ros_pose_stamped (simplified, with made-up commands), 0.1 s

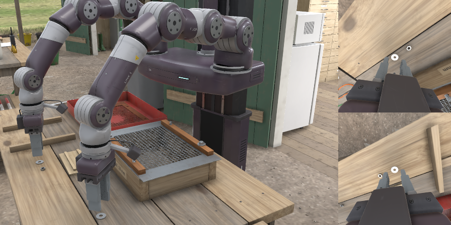R 566 -156 47, 1 0 -100, -48 -88 -1, 34. L 589 212 47, 1 -1 -100, -88 -47 -1, 34. Base. Camera 979 843 532, -66 -67 -34, -71 70 0
right_pose: {position: {x: 0.5657, y: -0.1562, z: 0.0466}, orientation: {x: -0.969, y: 0.246, z: -0.006, w: 0.002}}
right_gripper: {position: 0.0345}
left_pose: {position: {x: 0.5887, y: 0.2117, z: 0.0471}, orientation: {x: -0.857, y: 0.515, z: -0.007, w: 0.001}}
left_gripper: {position: 0.0344}
base: {forward: 0.0000, left: 0.0000, turn_left: 0.000}

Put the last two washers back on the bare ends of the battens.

right_pose: {position: {x: 0.5656, y: -0.1561, z: 0.0322}, orientation: {x: -0.969, y: 0.246, z: -0.006, w: 0.002}}
left_pose: {position: {x: 0.5880, y: 0.2112, z: 0.0323}, orientation: {x: -0.857, y: 0.515, z: -0.007, w: 0.001}}
